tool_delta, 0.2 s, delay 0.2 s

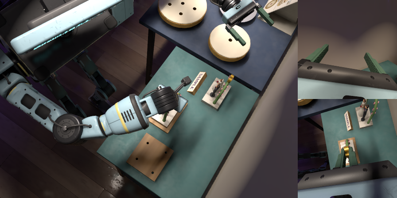R 136 981 404, 28 87 42, 83 0 -56, 11. L 409 812 586, 57 4 -82, -80 24 -54, 110. Base. Camera 1181, 3 93 37, 100 -4 0

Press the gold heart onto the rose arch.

R499500501500500500514 L500500500500500500500 B500500500
